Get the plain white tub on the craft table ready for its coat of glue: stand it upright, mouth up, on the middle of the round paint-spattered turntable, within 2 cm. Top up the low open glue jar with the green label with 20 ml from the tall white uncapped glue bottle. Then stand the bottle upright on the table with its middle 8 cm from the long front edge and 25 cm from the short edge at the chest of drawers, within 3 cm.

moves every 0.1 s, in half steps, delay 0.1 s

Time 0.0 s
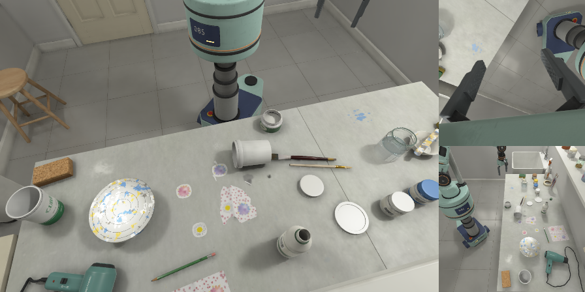C558 R571581387500600500415500553080e531472457

hold
R500504500
R500514500e500516500
R500530500e500532500
R500548502e500548500
R500564502e503558497
R500568502e503560497
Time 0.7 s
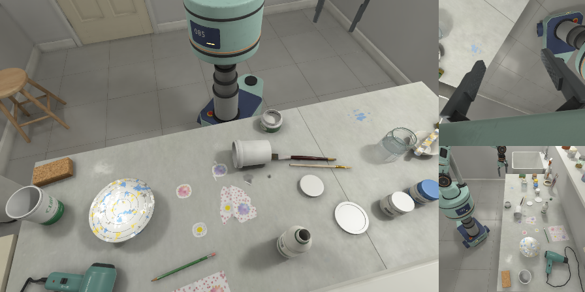C558 R571585387500600500415500553080e532476457

R500566500e503560497
R500560500e500558498
R500556500e500556500
R500554502e500556502
R501556502e500558500
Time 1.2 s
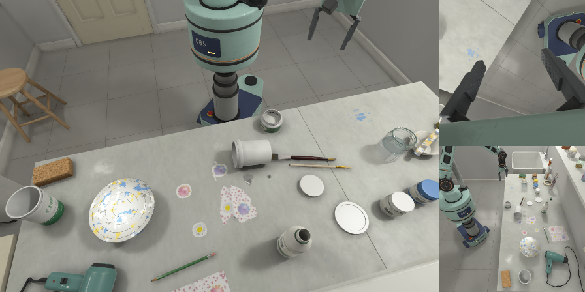C558 R571598387500600500415500553080e532487456

R501556502e500558500
R500556500e500558500
R500550500e497556503
R500538500e497548505
hold
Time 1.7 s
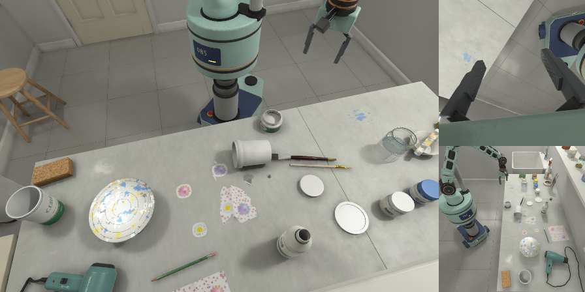C558 R571609387500600500415500553080e532498456

hold
hold
hold
R484506490496498493464
R464512479491498486500
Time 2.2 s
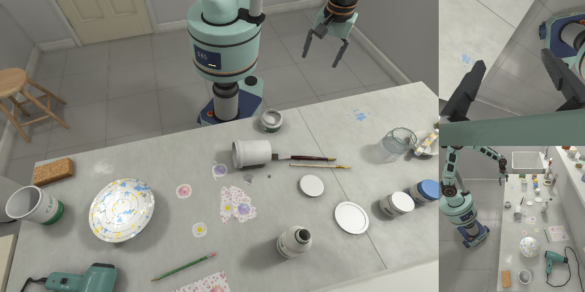C558 R571611387500600500415500553080e531502457

R437518462488496474500
R418522449484496465500
R406526445479494460500
R401526439477494458500
R399526439477494459500
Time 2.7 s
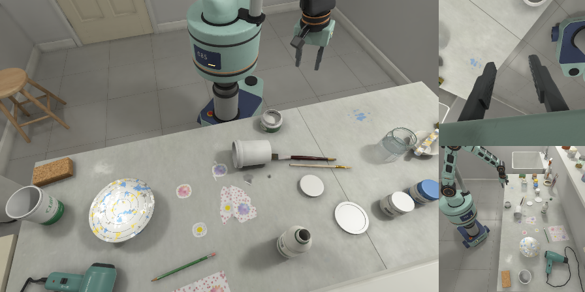C558 R560615380516598493416518551044e521500455

R401526439477494459500e399508457
R401524441477494459500e392516452
R401522439477494459500e383524447
R394524436477494458500e372534443
R392522435476494455500
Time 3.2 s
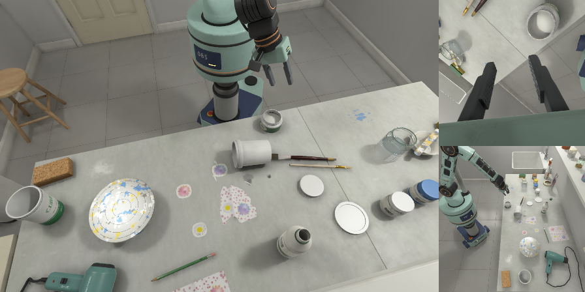C558 R542620369543588480422547542044e502501447

R388520434474494455500
R386520434474494455500
R386518434474494455500
R388518436474492453500
R385520438474492453500
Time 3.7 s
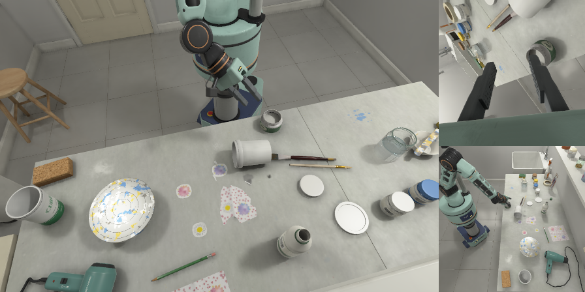C558 R521625356567568470439573530044e476512435

R385520440474492453500
R392524443476494455500
R403530450476494455500
R421542461476494455500
R441554471476494455500
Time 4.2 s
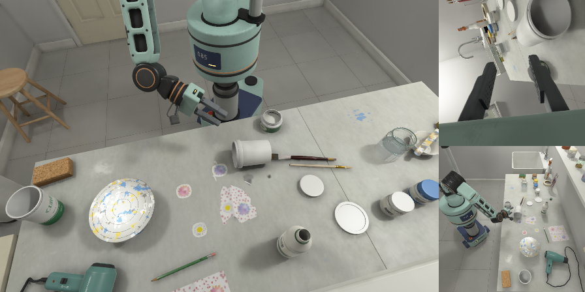C558 R500629344585539465463592514044e451533427

R463558483479494460500
R481554491483496467500e454616477
R493540496489498479500
R498524500
R500510500497500495500
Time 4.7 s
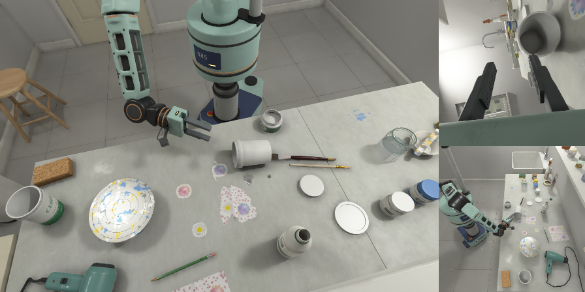C558 R492639341593512465487599500044e438558421

hold
hold
hold
hold
hold
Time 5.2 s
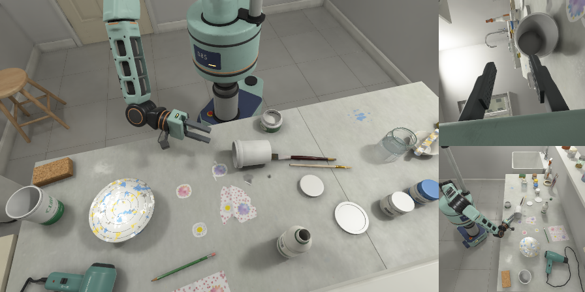C558 R492640340593510465489599499044e437561420

hold
hold
R521504499
R542510496
R567516487
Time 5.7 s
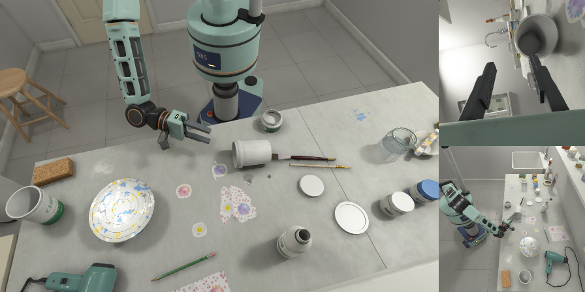C558 R492640340593510465489599499044e437561420

R577522477500500498500
R583520471
R583516471
R572508474
R558504479
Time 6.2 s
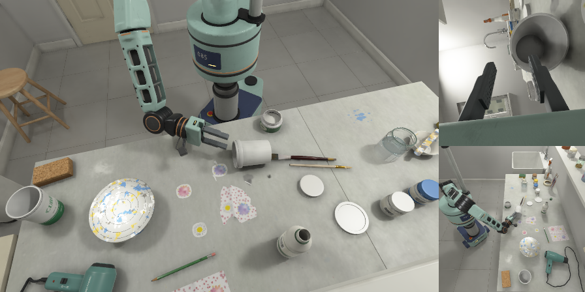C558 R506644336593509465490599499044e442565415

R540504487
hold
hold
R502500499500500500460
R502498500500500500460
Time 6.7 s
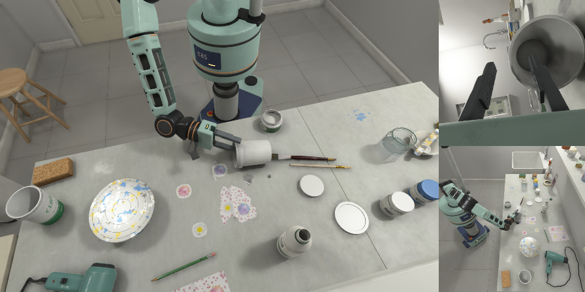C558 R514645334593509466490599499044e446566413

R500498500500500500460
hold
R500498500498502500462
R500500500
hold
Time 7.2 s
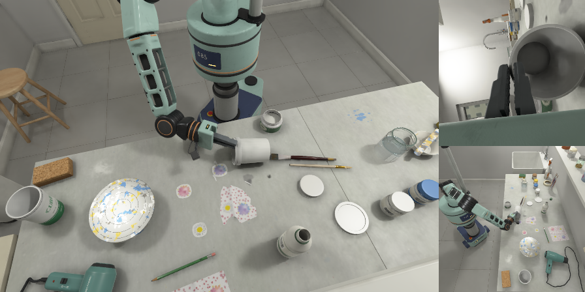C558 R514644333593509466490600499006e446566413

R500500500500500502500
hold
hold
hold
hold
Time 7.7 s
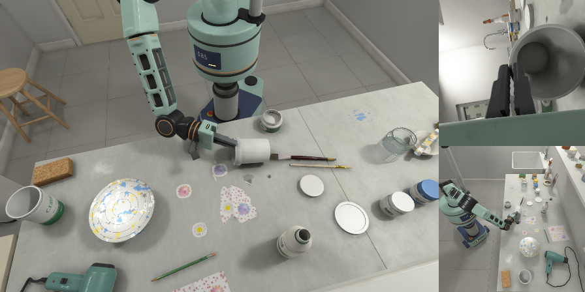C558 R514644333593509465490599499005e446566413

hold
R496500499
hold
hold
hold
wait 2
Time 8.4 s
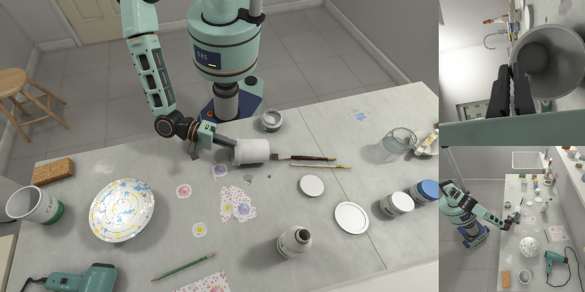C558 R514645333593509465490599499005e445566413

R500500500500500500518
hold
hold
hold
hold
hold
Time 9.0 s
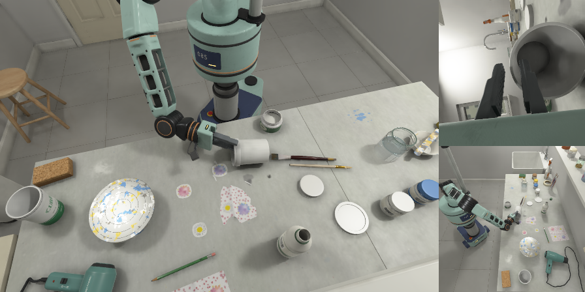C558 R514645333593509465490600499024e445567413

R504500501500502500500
R511500498500506500500
R515500497500510500500
R519500498500512502500
R515502499500512502500
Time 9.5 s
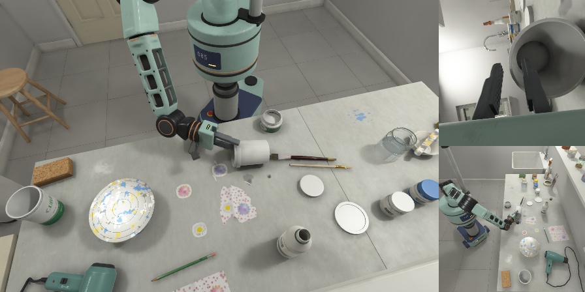C558 R515645333593509463490600499024e445566413

hold
R506500501500504500500
hold
R502498500500500500476
hold
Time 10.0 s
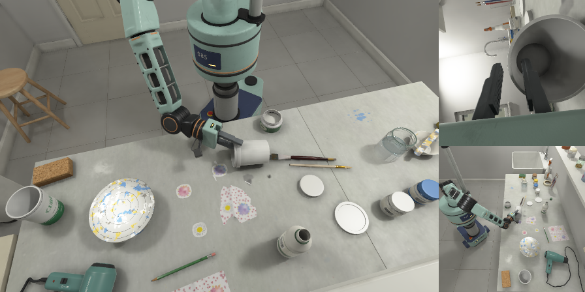C558 R517645333590509458490599499024e445565414

hold
hold
R500500502
hold
hold
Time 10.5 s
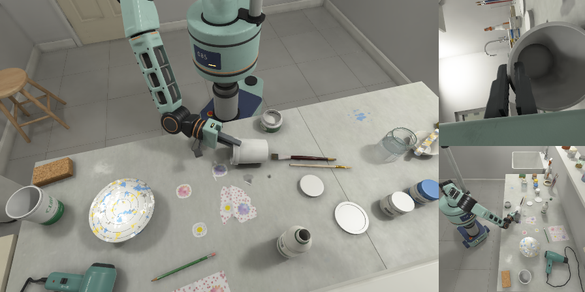C558 R517645333591509459490599499007e445565414

hold
hold
hold
R500482500500500508500
R498460500500500518500e520432511
R495432497499500531500e534390521
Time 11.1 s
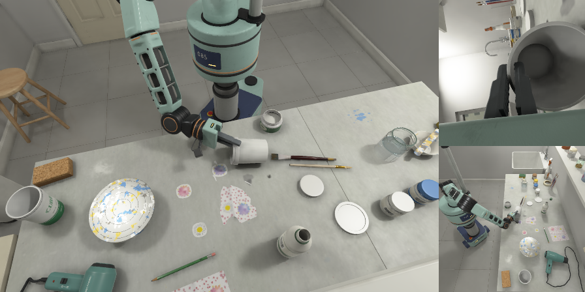C558 R516644333590510458488599499007e445562414

R487414493499500539500
R473414485498500545500
R458420478499500549500
R442436468498500551500
R426450456498502551500
